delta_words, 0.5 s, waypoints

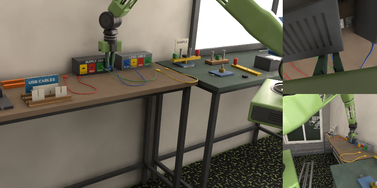R -139 458 1591, 0 100 -1, 83 1 56, 15. Base. Camera 490, 2 35 94, 100 -5 0

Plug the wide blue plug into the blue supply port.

R right 0 open 15 B500500500
